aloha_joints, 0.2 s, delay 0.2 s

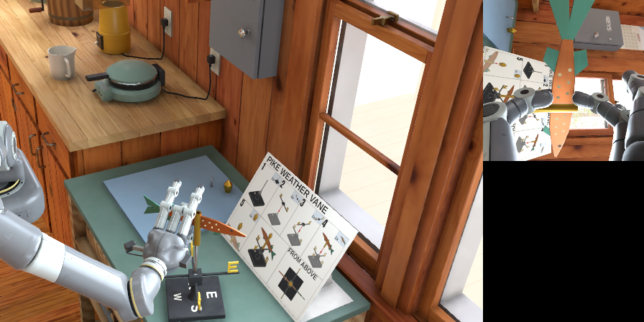R joints 109 73 50 107 19 78 -165, 459 -293 1026, 78 62 9, -9 -3 100, 26, tips 0 -27 158, 30 95 176, 0 23 161, -30 95 177. Torso joints 786. Base. Camera -104 -1378 1979, 46 71 -54, 86 -51 7
[1.910, 1.271, 0.871, 1.868, 0.329, 1.357, -2.882, 0.17, 0.000, -0.027, 0.158, 0.030, 0.095, 0.176, 0.000, 0.023, 0.161, -0.030, 0.095, 0.177, 0.786, 0.000, 0.000, 0.000]

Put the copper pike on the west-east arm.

[1.886, 1.362, 0.829, 1.811, 0.283, 1.353, -2.913, 0.07, 0.000, -0.011, 0.150, 0.030, 0.095, 0.176, 0.000, -0.004, 0.144, -0.030, 0.095, 0.177, 0.786, 0.000, 0.000, 0.000]
